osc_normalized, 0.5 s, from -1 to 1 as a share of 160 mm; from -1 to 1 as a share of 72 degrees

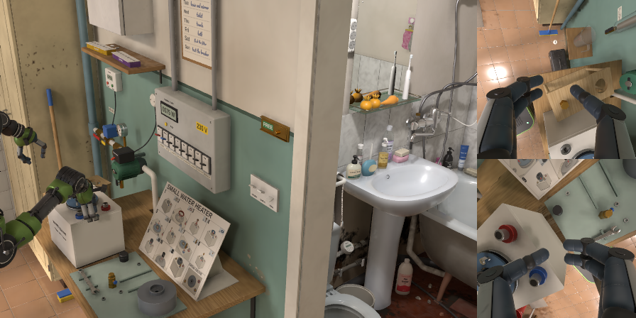R 502 -73 231, 28 -1 -96, -62 -76 -18, 19, tips 0 -19 130, 12 18 131, -12 18 131. L 549 439 297, 31 14 -94, 87 -44 22, 42, tips 0 30 146, 12 -28 146, -12 -29 147. Base. Camera -408 -1610 1207, 68 62 -40, 67 -74 1

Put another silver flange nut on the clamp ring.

[-0.349, -0.564, -0.516, -0.017, 0.035, 0.007, 0.69, 0.000, 0.000, 0.000, 0.000, 0.000, 0.000, 0.000, 0.000, 0.000, 0.002, 0.000, -0.001, 0.000, 0.000, 0.000, 0.33, 0.000, 0.000, 0.000, 0.000, 0.000, 0.000, 0.000, 0.000, 0.000, 0.000, 0.000, 0.000]
